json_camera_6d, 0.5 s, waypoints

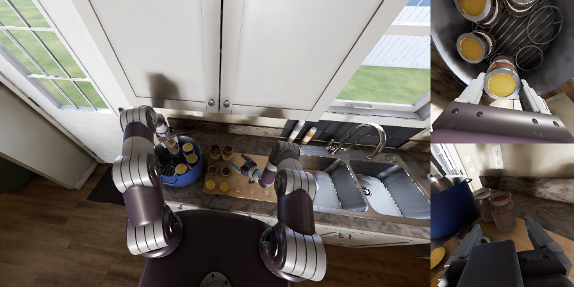R 143 107 934, -59 -44 68, 79 -48 38, 94. L -283 -5 911, 2 48 88, -89 41 -20, 70. Base. Camera 904, 0 -62 -78
{"right": {"position": [0.143, 0.107, 0.934], "rotation": [-0.157, -0.763, -0.628, 0.791, -0.478, 0.383], "gripper": 0.094}, "left": {"position": [-0.283, -0.005, 0.911], "rotation": [0.453, 0.777, -0.437, -0.891, 0.406, -0.202], "gripper": 0.070}, "base": [0.000, 0.000, 0.000]}

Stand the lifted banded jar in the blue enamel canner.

{"right": {"position": [0.134, 0.101, 0.946], "rotation": [-0.156, -0.762, -0.628, 0.791, -0.477, 0.383], "gripper": 0.094}, "left": {"position": [-0.282, -0.007, 0.910], "rotation": [0.453, 0.780, -0.431, -0.891, 0.408, -0.198], "gripper": 0.050}, "base": [0.000, 0.000, 0.000]}
